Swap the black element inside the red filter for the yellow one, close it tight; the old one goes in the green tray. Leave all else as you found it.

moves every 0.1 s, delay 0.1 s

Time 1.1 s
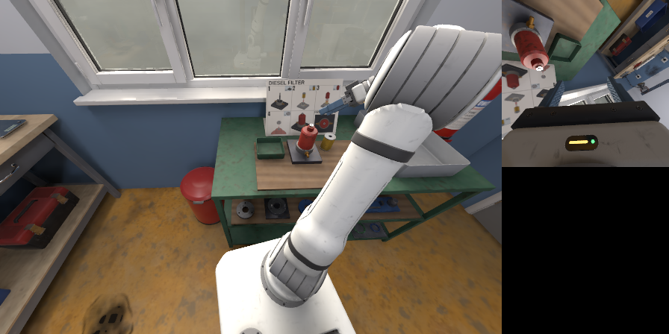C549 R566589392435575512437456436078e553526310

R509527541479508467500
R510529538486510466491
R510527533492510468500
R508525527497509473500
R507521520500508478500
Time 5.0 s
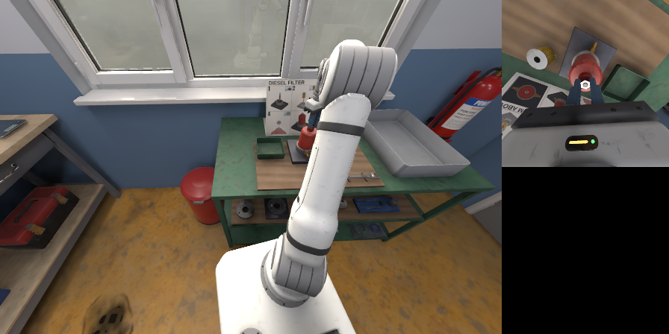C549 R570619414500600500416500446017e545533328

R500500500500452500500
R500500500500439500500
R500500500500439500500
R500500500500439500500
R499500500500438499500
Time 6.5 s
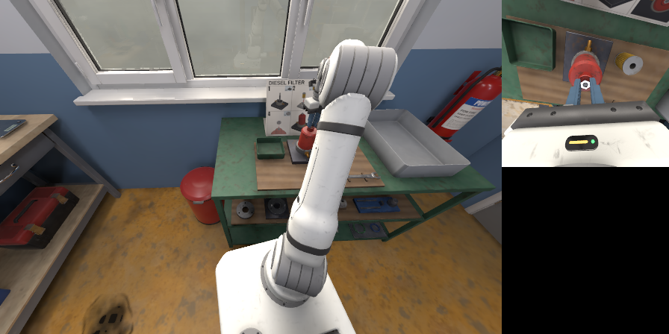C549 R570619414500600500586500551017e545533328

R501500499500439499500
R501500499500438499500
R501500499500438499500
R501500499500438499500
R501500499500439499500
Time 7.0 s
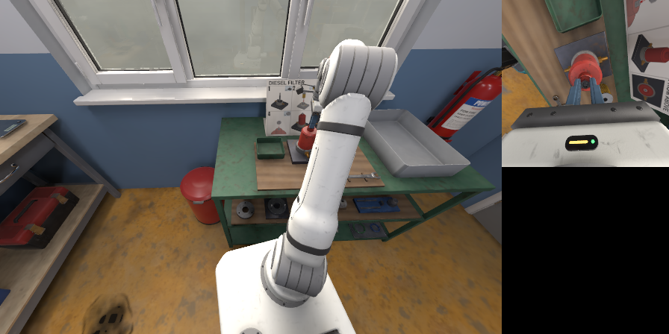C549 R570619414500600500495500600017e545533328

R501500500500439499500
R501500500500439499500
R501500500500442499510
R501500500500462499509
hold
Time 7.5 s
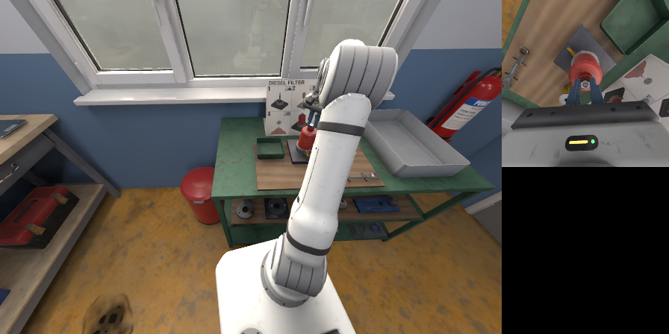C549 R570619414500600500416500554018e545533328

R501500500500497500500
R500500500500504500500
R500499500500524500500
R500500500500547500500
R500500500500560500500
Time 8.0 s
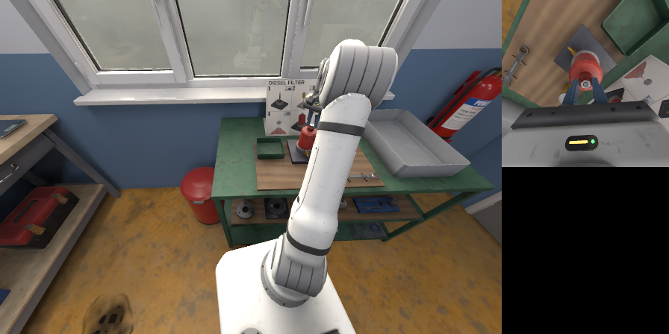C549 R570619414500600500435500576026e545533328

R500500500500562500500
R500499500500562500500
R500499500501562500500
R500500500501563500500
R500500500500563501500
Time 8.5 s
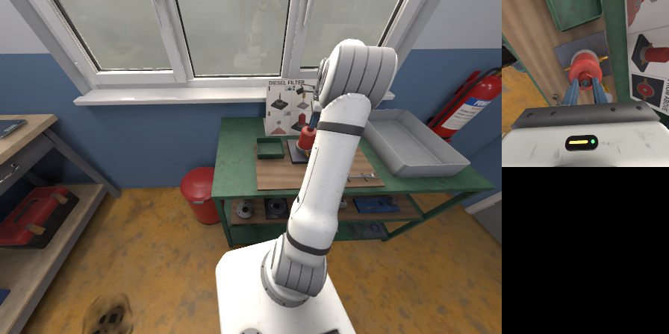C549 R570619414501600500537499593026e545533328

R500500500500562501500
R500500500500562500500
R500500499500562500500
R500500500500562500500
R500500500501562501500
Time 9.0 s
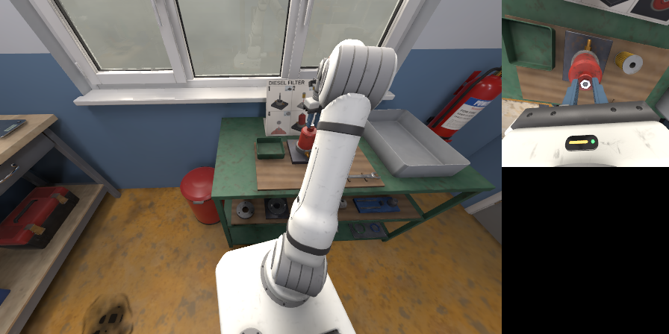C549 R570619414500600500599500510026e545534328

R500499500501563500500
R500499499500563500500
R500500500500562501500
R500501500501562501500
R500500500501562500500
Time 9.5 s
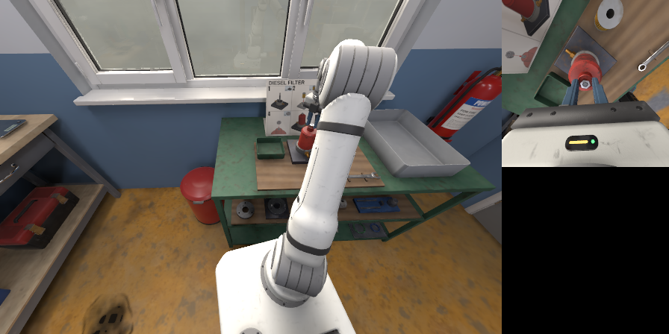C549 R570619414500600500555500417026e545533328

R500499500500562500500
R500499500500562501500
R500500500500563501500
R500500499500563500500
R500500500500562500500
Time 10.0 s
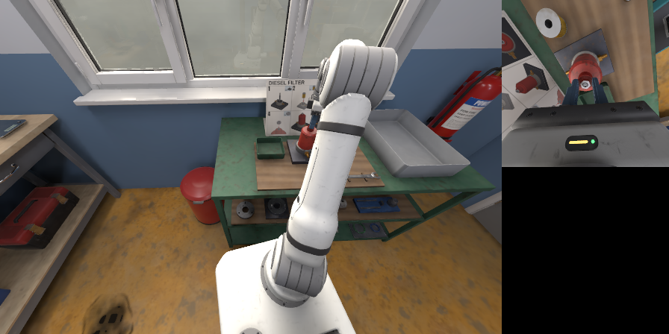C549 R570619414500600500451500413026e545534328

R500500500501558500487
R500499500501538500500
R500500500500516500500
R500500500
R500500500500496500500
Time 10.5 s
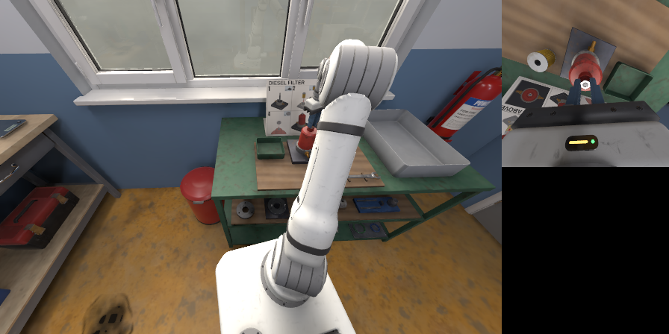C549 R570619414500600500412500452017e545533328

R500500500500475500495
R500500500500453500500
R500500500500440500500
R500500500500438500500
R500500500500438499500
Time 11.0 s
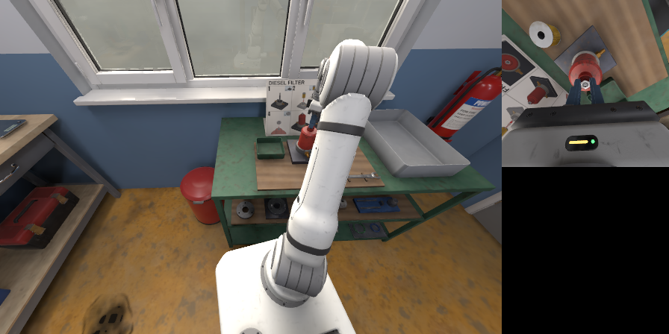C549 R570619414500600500469500405017e545533328

R500500500500438499500
R500500500500438499500
R500500499499438500500
R500500499499437499500
R500500499499437499500
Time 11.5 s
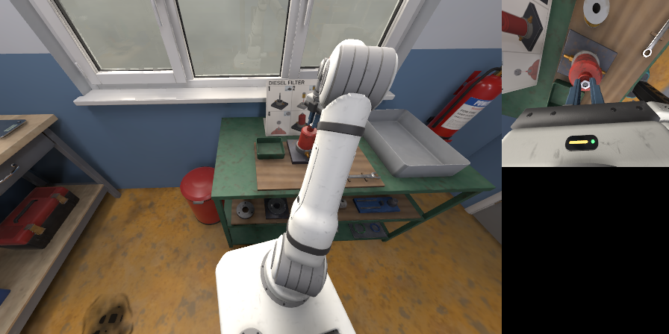C549 R570619414500600500570500429017e545533328

R500500499499438499500
R500500499499438500500
R500500499499438499500
R500500499499438499500
R500500499499438499500
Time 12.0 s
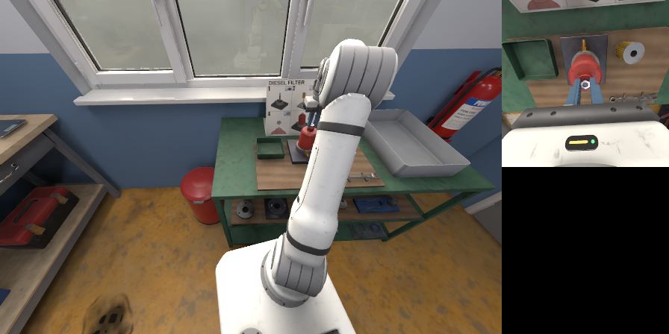C549 R570619414500600500596500529017e545533328

R501499499500437500500
R501499499500437500500
R501499499500438499500
R501500499500438499500
R501500499500438499500
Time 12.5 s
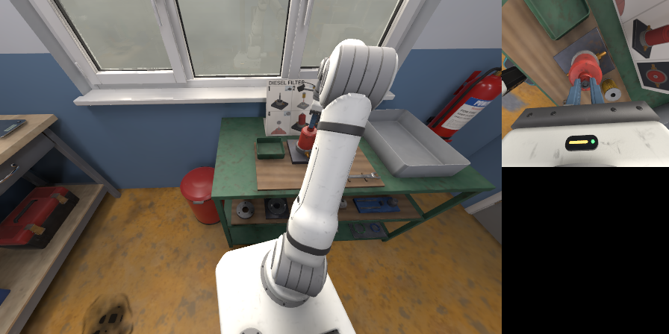C549 R570619414500600500519500598017e545533328

R501500499500438499500
R501500500500437499500
R501500500500437499500
R501500500500442499500
R501500500500462499500
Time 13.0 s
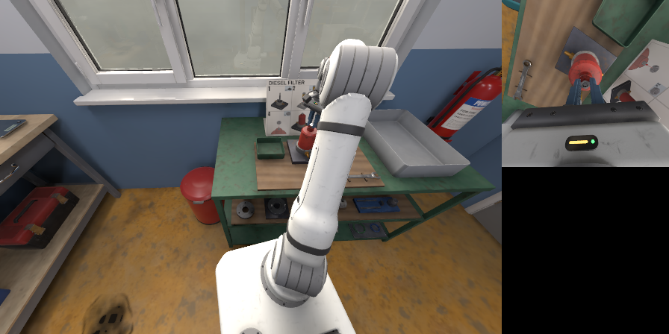C549 R570618414500600500422500563017e545533328

hold
hold
hold
R501500500500500499510
R501500500500500499509
hold
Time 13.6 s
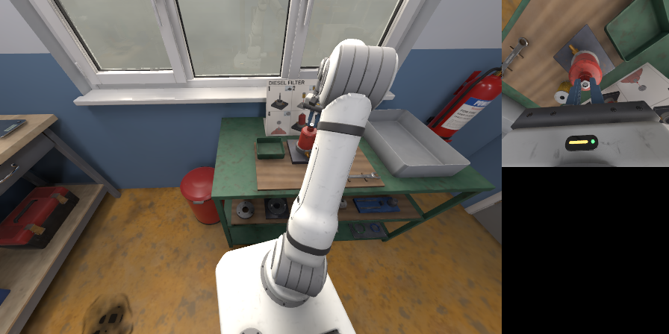C549 R570618414500600500414500552023e545533328

R500500500500500500500
R499499500500513500500
R500499500500537500500
R500499500500555500500
R500500500500562501500
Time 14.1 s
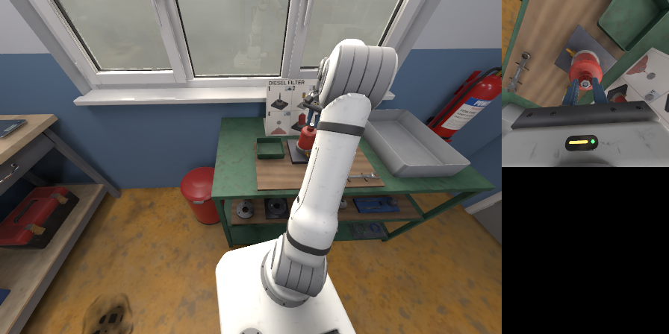C549 R570618414500600500444500583026e545533328

R500500500500563501500
R500500500500564500500
R500500500500563500500
R500500500500563500500
R500500499500563500500
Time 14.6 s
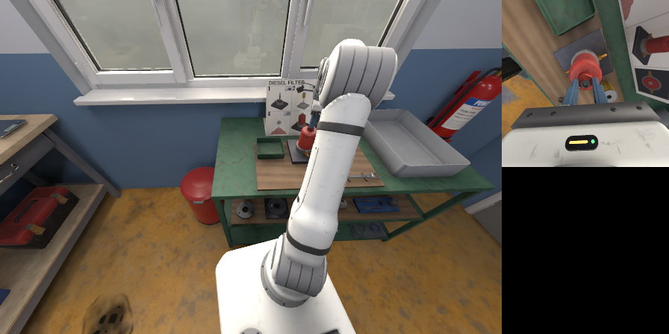C549 R570618414500600500549500587026e545533328

R500500499500564500500
R500500500501563500500
R500500500501563500500
R500499500500563500500
R500499500500563501500
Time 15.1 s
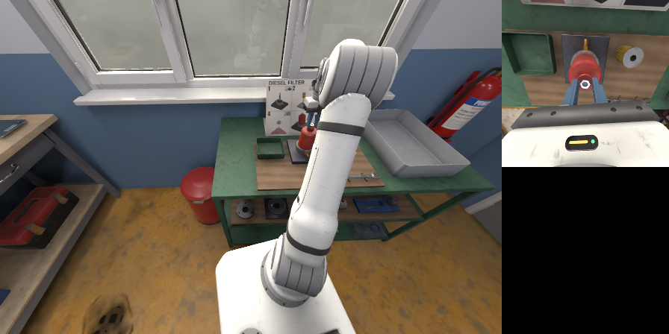C549 R570618414501600500600499496026e545533328

R500500500501563501500
R500500500501564500500
R500500500500564500500
R500500500500563501500
R501500500500563501500
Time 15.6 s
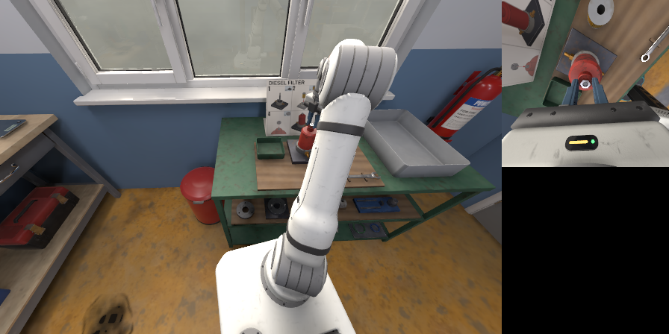C549 R570619414500600500541500409026e545533328

R500499499501563500500
R500500500500563500500
R499500500500563500500
R500500500500564500500
R500500500501564500500
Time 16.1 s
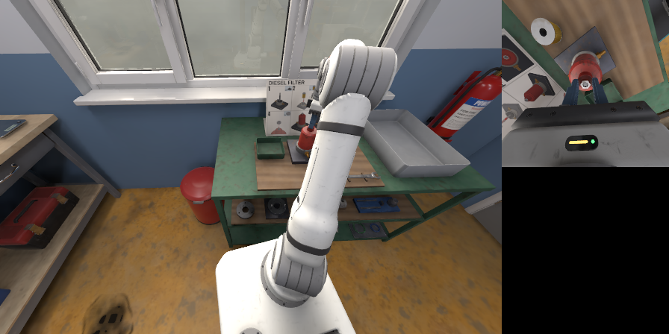C549 R570618414500600499436500423026e545534328

R500499500501563500500
R500500500501563500500
R500500500500550500487
R500500499500527500500
hold
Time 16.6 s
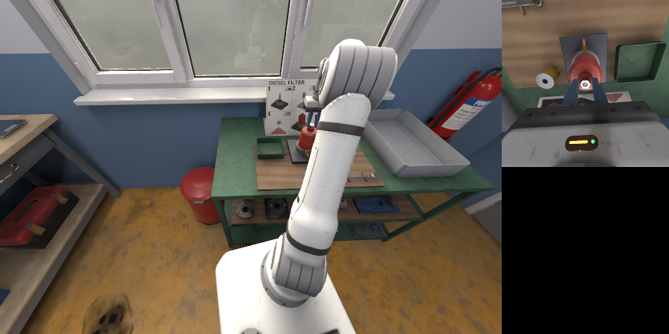C549 R570618414500600500400500501023e545533328

hold
hold
hold
R500499500500486500492
R500499500500463500500
R500499500500445500500
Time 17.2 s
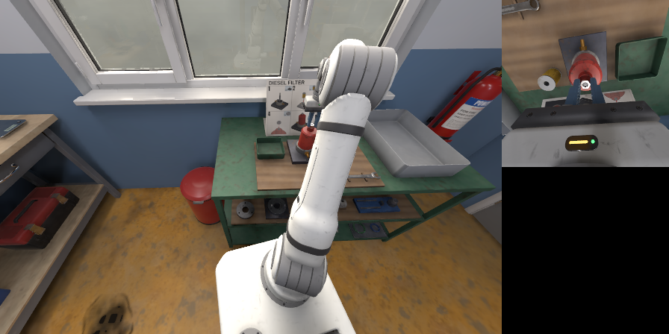C549 R570618414500600500401500489019e545533328

R500499500500438500500
R500499500500437500500
R500499500500437500500
R500499500500437499500
R500499500500436499500
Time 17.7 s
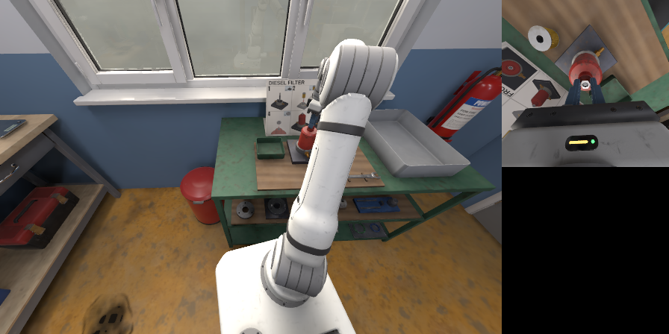C549 R570618414500600500462500407019e545533328

R500499500499436499500
R500499500499437500500
R500499499499437500500
R500499499500437500500
R500499499500437499500
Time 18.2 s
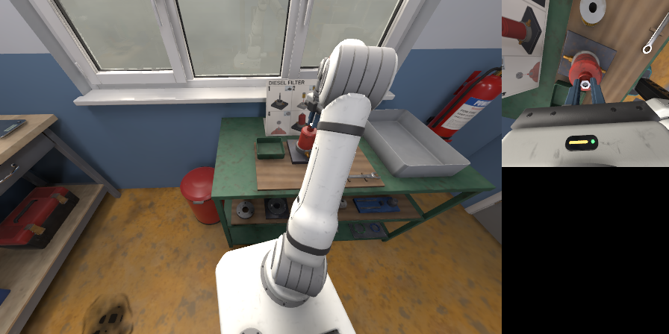C549 R570618414500600500566500425019e545533328

R500499499500437499500
R500499499499436499500
R500499499499436499500
R500499499499437499500
R500499499500437499500
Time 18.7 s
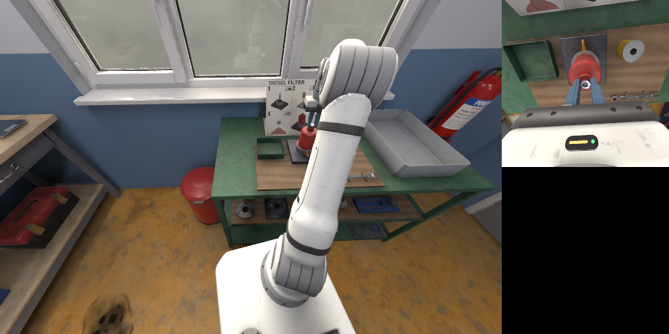C549 R570618414500600500597500526019e545533328

R501499499500437499500
R501499499500437499500
R501499499500437499500
R501499499500436499500
R501499499500436499500
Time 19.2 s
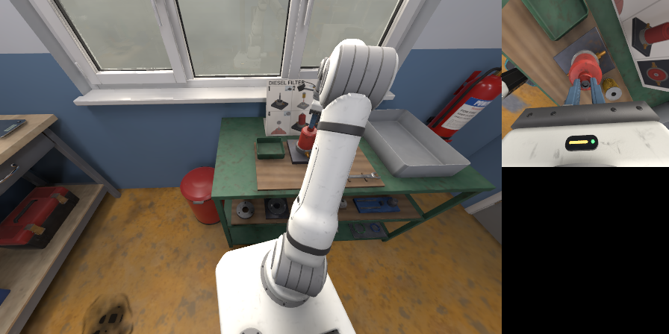C549 R570618414500600500520500598019e545533328

R501499500500437499500
R501499500500437499500
R501499500500437499500
R501499500500450499500
R501499500500473499500
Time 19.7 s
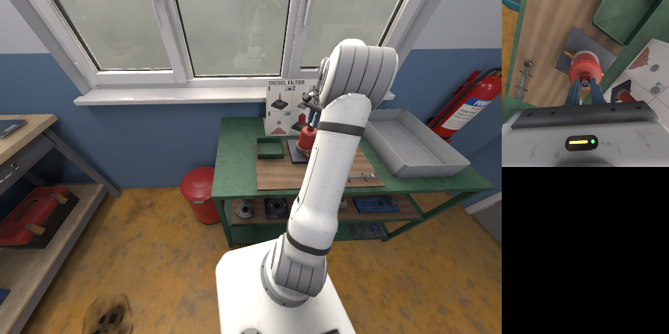C549 R570618414500600500422500563019e545533328

hold
hold
hold
R501500500500501500510
R501500500500501500507
hold
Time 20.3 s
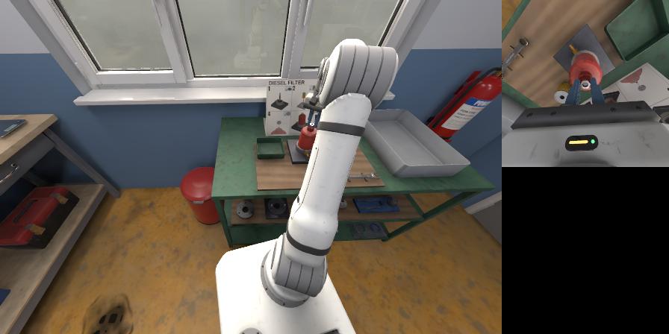C549 R570618414500600500414500552019e545533328

hold
hold
hold
R499500500500513500500
R499499500500536500500
R500499500500555500500
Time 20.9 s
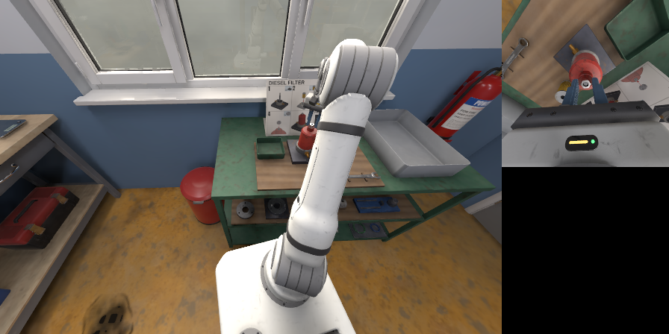C549 R570618414500600500421500562026e545533328

R500499500500562500500
R500500499500564500500
R500500499500564500500
R500500500501563500500
R500500500501563500500
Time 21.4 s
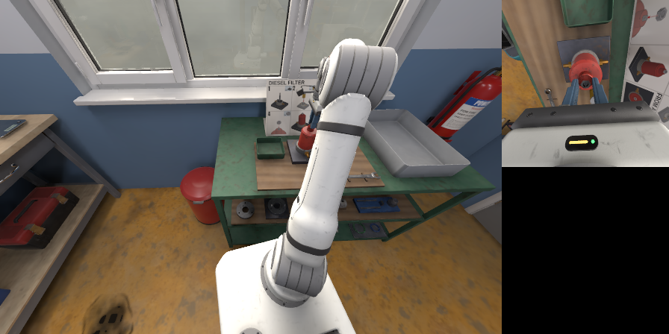C549 R570618414500600500518500598026e545533328

R500500500500563501500
R500500500500563501500
R501500500500563501500
R500500500500563500500
R500499500500564500500
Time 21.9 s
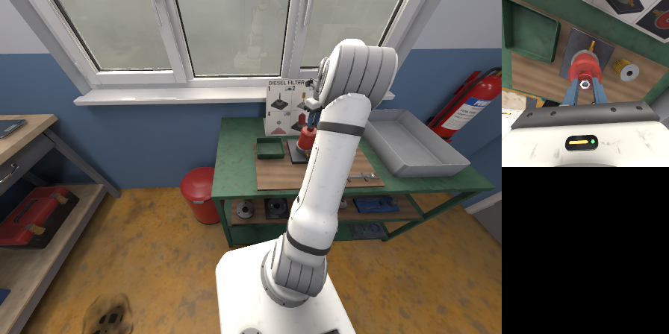C549 R570618414500600500596500529026e545533328

R500500500500564500500
R500500500501563500500
R500500499501563500500
R500499500501563501500
R500499500500563501500
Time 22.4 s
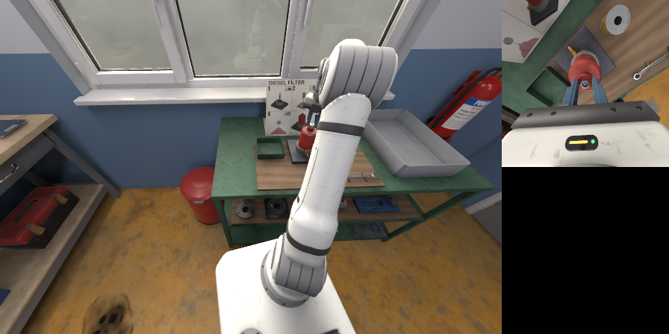C549 R570618414501600500568500427026e545533328

R500500500500563501500
R500500500500563500500
R500500500500564500500
R500500500500564500500
R500500500501563500500
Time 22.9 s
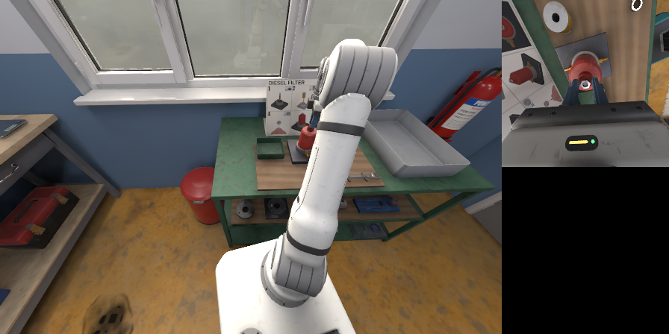C549 R570618414500600500465500406026e545534328

R500500499501563500500
R500499499501563500500
R500500500500563500500
R500500500500550500487
R500500500500527500500
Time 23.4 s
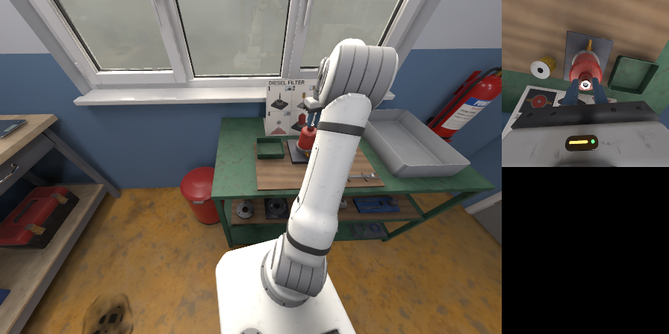C549 R570618414500600500401500488026e545533328

hold
hold
hold
R500499500500500500495
R500499500500487500500
R500499500500463500500
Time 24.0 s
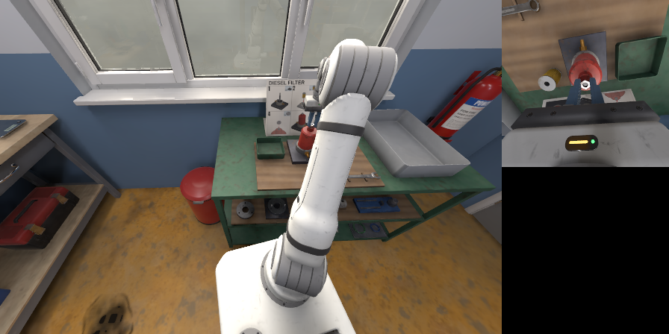C549 R570618414500600500400500501017e545533328

R500499500500444500500
R500499500500438500500
R500499500500437500500
R500499500500437500500
R500499500500437500500
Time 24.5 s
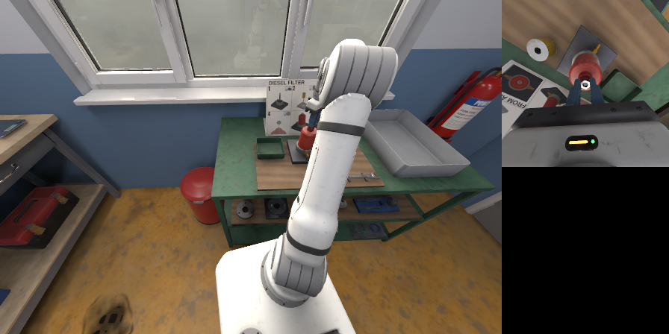C549 R570618414500600500443500418017e545533328

R500499500500437500500
R500499500500436499500
R500499500500436499500
R500499499499437499500
R500499499499437499500
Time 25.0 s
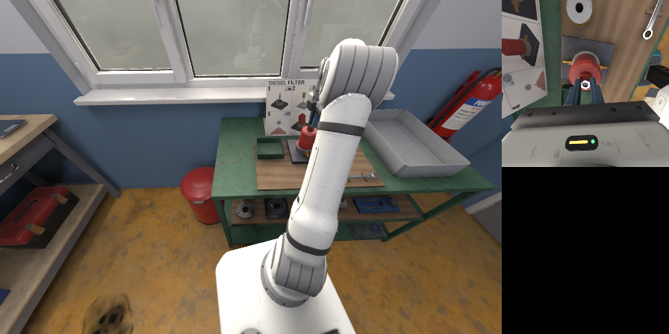C549 R570618414500600501548500412017e545533328

R500499499499437499500
R500499499499437500500
R500499499499436500500
R500499499500436499500
R500499499500437499500
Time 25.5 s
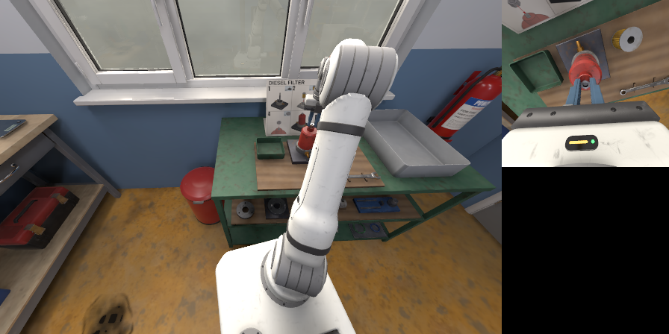C549 R570618414500600500600500504017e545533328

R500499499499437499500
R501499499499437499500
R501499499500437499500
R501499499500437500500
R501499499500436499500
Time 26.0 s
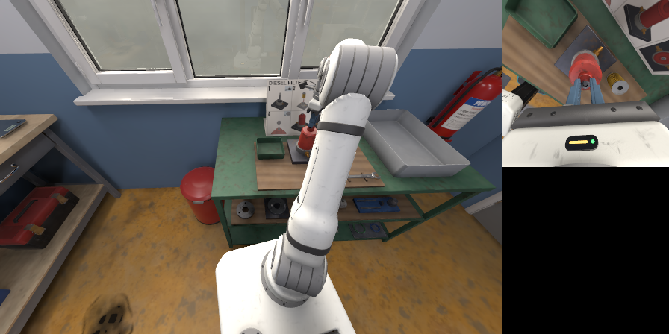C549 R570618414500600500542500591017e545533328

R501499499500436499500
R501499499500437499500
R501499500499437499500
R501499500499437499500
R501499500500450499500
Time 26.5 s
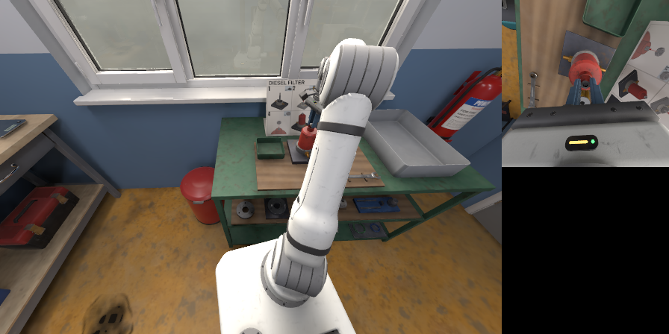C549 R570618414500600500437500578017e545533328

R501499500500474500500
R501499500500492500500
hold
hold
R501499500500501500510
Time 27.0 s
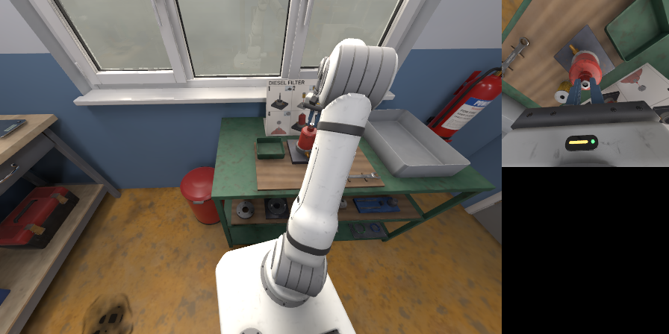C549 R570618414500600500414500551017e545533328

R501499500500501500509
hold
R500500500
R499501500500504500500
R499501500500524500500
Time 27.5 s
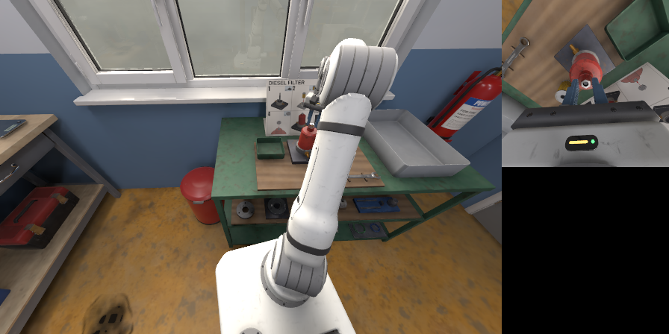C549 R570618414500600500415500553026e545533328

R500500500501546500500
R500499500501559500500
R500499499500562500500
R500500500500563500500
R500500500500563500500
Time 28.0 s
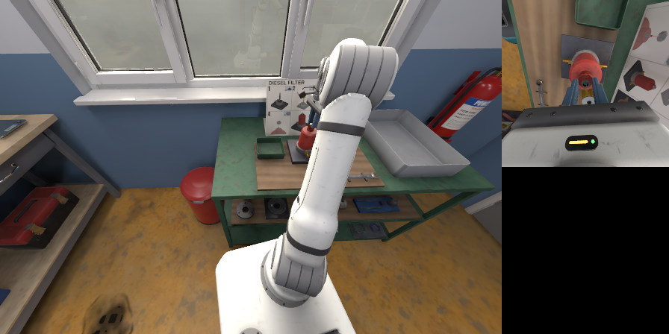C549 R570618414500600500494500600026e545533328

R500500500500562501500
R500499499500562501500
R500500500500562500500
R500500500500562500500
R500500500501562500500
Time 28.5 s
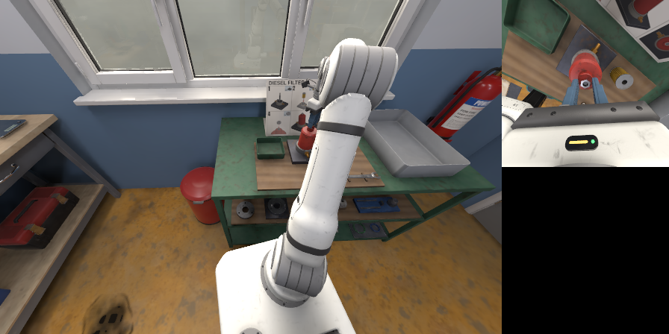C549 R570618414500600500586500552026e545533328

R501500500501563500500
R500499500500563500500
R500500500500562501500
R500500500500562501500
R500500499501562500500
